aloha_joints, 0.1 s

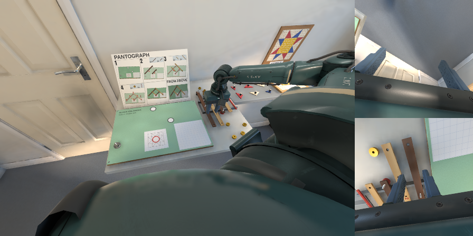R joints 94 86 -113 106 -96 71 -135, 365 -453 72, 1 -1 -100, 40 92 0, 36. L joints 125 69 -105 100 -75 105 -149, 415 379 329, 0 0 -100, 0 100 0, 110. Torso joints 449. Base. Head -35 49. Camera 94 -45 534, 54 -37 -75, -57 -82 0
[2.186, 1.206, -1.840, 1.746, -1.306, 1.834, -2.595, 1.00, 1.634, 1.498, -1.974, 1.857, -1.677, 1.236, -2.350, 0.32, 0.449, 0.000, 0.000, 0.000, -0.604, 0.851]

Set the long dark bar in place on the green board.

[2.186, 1.205, -1.840, 1.746, -1.306, 1.834, -2.595, 1.00, 1.630, 1.496, -1.975, 1.855, -1.677, 1.229, -2.355, 0.32, 0.449, 0.000, 0.000, 0.000, -0.604, 0.851]
